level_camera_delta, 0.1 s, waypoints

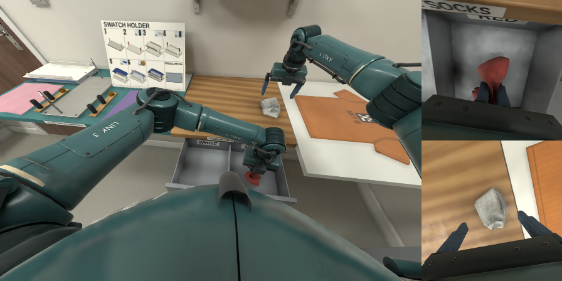R 285 344 530, 2 99 16, 98 1 -20, 110. L 171 503 251, 3 100 9, 97 0 -26, 12. Base. Camera 1276, 0 78 62, 100 0 0

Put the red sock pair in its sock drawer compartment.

R498500508501497499500 L500526499501499500496 B500500500
